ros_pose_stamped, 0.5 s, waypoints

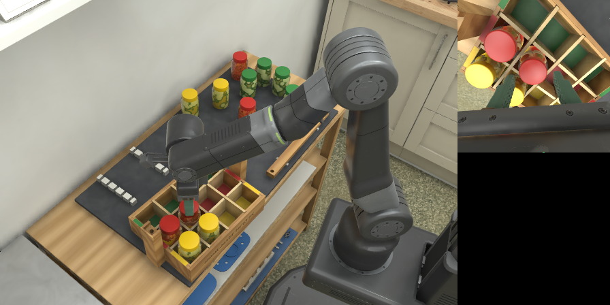R 479 147 144, 0 0 -100, 48 -88 0, 59. Base. Camera 158 679 1056, 25 -59 -77, -91 -42 3
pose: {position: {x: 0.4793, y: 0.1470, z: 0.1443}, orientation: {x: -0.969, y: -0.248, z: -0.002, w: 0.000}}
gripper: {position: 0.0590}
base: {forward: 0.0000, left: 0.0000, turn_left: 0.000}

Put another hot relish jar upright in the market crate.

pose: {position: {x: 0.4833, y: 0.0658, z: 0.2075}, orientation: {x: -0.969, y: -0.248, z: -0.001, w: 0.000}}
gripper: {position: 0.0720}
base: {forward: 0.0000, left: 0.0001, turn_left: 0.000}
